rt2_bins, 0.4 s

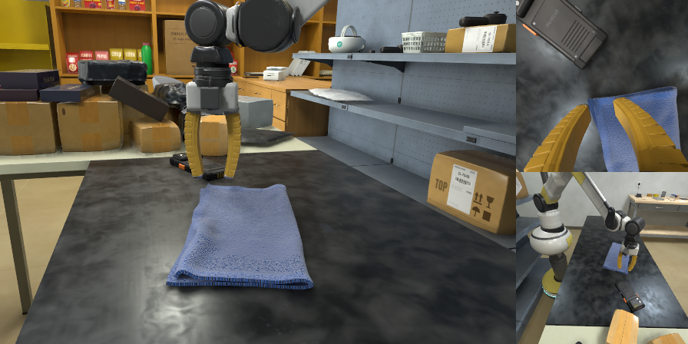R 575 -367 38, 0 0 -100, -96 29 1, 38. Camera 702 319 248, -28 -92 -28, -96 29 2

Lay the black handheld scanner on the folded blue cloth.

0 130 112 154 128 128 128 166
